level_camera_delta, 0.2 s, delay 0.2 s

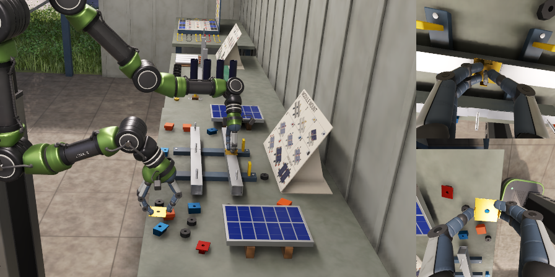R -104 702 1081, 0 100 0, -99 0 -13, 38, tips 0 -28 145, 12 23 145, -12 32 147. L 129 766 1623, 1 100 0, 10 0 -99, 7, tips 0 12 143, 12 -12 145, -12 -13 144. Base. Camera 845, 2 41 91, 100 -5 0

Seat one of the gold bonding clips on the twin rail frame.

R501500500500500500486t500502500i500502501m500493499 L499512500500500500504t500503502i500498502m500499502
